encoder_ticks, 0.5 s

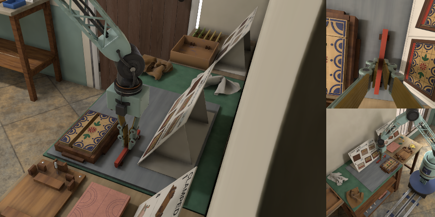R joints 50 36 109 0 36 130, 497 -555 877, 0 0 -100, 0 -100 0, 12. Torso joints 41. Base. Camera -201 -897 1645, 75 24 -61, 35 -93 7
2616,2452,3286,2049,2454,3526,12,41,0,0,2048

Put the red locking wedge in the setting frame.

2604,2398,3289,2048,2505,3538,0,41,0,0,2048
